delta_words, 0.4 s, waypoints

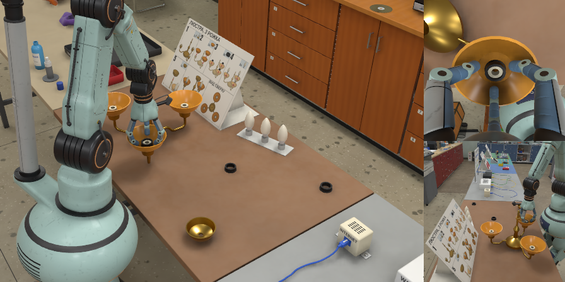R -214 1036 1458, 0 100 0, 5 0 -100, 56, tips 0 -35 146, 31 18 146, -32 18 147. Base. Camera 1150, 0 58 81, 100 0 0

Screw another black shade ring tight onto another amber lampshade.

R right 36 up 51 near 2 ccw 30 open 3t500499500i501501500m500500499
